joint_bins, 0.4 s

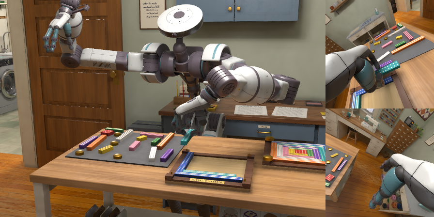R joints 130 70 -51 110 -96 103 -144, 631 -406 1258, 0 0 -100, 100 0 0, 119, tips 21 -14 152, 30 130 154, 6 130 155. L joints 111 56 -66 81 113 -79 -52, 793 328 958, -3 -5 -100, -25 97 -4, 6, tips 24 -39 134, 27 -75 135, 9 -56 79. Torso joints 333. Base. Camera 2043 883 1383, -86 -45 -23, -46 89 -1

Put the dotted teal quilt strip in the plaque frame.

129 128 129 128 128 129 128 255 128 128 128 128 128 128 128 128 128 131 110 122 76 130 120 96 0 128 128 128 128 128 128 128 128 128 126 128 128 128
